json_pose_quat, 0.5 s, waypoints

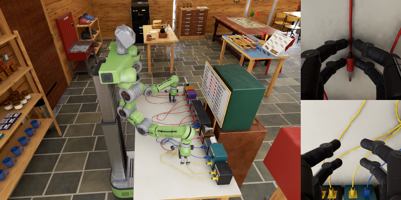R 400 -413 898, 0 0 -100, 0 100 0, 31, tips 18 -23 147, 18 23 146, -18 23 147, -18 -24 147. L 443 378 815, -6 0 -100, -11 99 0, 8, tips 19 11 146, 18 -12 146, -18 -15 146, -18 14 146. Base. Camera 170 -1158 1918, 2 82 -57, 100 -5 -3
{"right": {"position": [0.400, -0.413, 0.898], "rotation": [0.002, -0.001, 1.000, -0.002], "gripper": 0.031, "thumb": [0.018, -0.023, 0.147], "index": [0.018, 0.023, 0.146], "middle": [-0.018, 0.023, 0.147], "ring": [-0.018, -0.024, 0.147]}, "left": {"position": [0.443, 0.378, 0.815], "rotation": [0.028, 0.053, -0.998, 0.001], "gripper": 0.008, "thumb": [0.019, 0.011, 0.146], "index": [0.018, -0.012, 0.146], "middle": [-0.018, -0.015, 0.146], "ring": [-0.018, 0.014, 0.146]}, "base": [0.000, 0.000, 0.000]}

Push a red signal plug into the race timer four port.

{"right": {"gripper": 0.030, "thumb": [0.018, -0.024, 0.147], "ring": [-0.018, -0.023, 0.146]}, "left": {"position": [0.441, 0.377, 0.811], "rotation": [0.034, 0.053, -0.998, 0.001], "gripper": 0.000, "thumb": [0.019, 0.006, 0.145], "index": [0.018, -0.003, 0.145], "middle": [-0.018, -0.009, 0.145], "ring": [-0.018, 0.008, 0.145]}}
